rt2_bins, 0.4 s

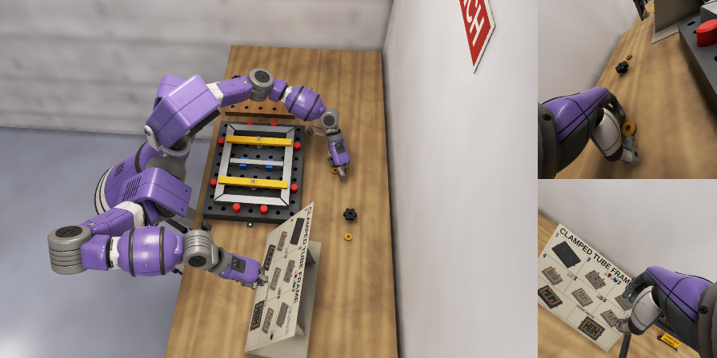R 350 -379 326, 0 0 -100, 100 0 0, 40, tips 15 19 124, 24 75 126, 7 75 126, -10 41 66. L 605 232 6, 0 0 -100, -50 87 0, 23, tips 17 -20 107, 17 -73 108, 6 -43 74, -10 -40 66. Base. Camera 486 -875 1529, -7 56 -82, 100 9 -2

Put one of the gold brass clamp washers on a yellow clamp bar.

0 128 128 128 128 128 128 148 128 128 128 128 128 128 128 128 128 128 128 128 128 128 120 128 128 128 195 128 128 128 128 128 128 128 128 128 128 128 128 128 128 128
